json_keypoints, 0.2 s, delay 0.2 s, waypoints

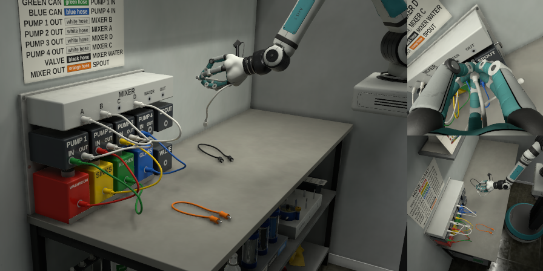R 633 281 369, 94 7 -33, -33 -2 -94, 11, tips 0 -12 146, 10 -2 146, 7 11 146, -9 13 147, -14 -5 147. Base. Camera -110 1666 641, 45 -84 -29, -88 -48 3
{"arm": {"points": [519.5, 273.1, 408.3, 637.7, 281.6, 383.4, 627.4, 280.9, 354.0], "thumb": [0.0, -11.8, 145.8], "index": [10.1, -2.4, 146.0], "middle": [7.2, 10.8, 146.0], "ring": [-9.3, 13.1, 147.2], "little": [-13.7, -4.8, 146.7]}, "base": [0.0, 0.0, 0.000]}

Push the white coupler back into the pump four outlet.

{"arm": {"points": [520.0, 272.9, 408.8, 640.0, 281.5, 389.5, 625.8, 280.6, 348.8], "thumb": [0.0, 12.9, 127.9], "index": [-23.4, 7.4, 116.9], "middle": [-13.3, -18.2, 117.0], "ring": [13.2, -18.1, 117.2], "little": [21.7, 6.7, 116.5]}, "base": [-0.2, 0.0, 0.001]}
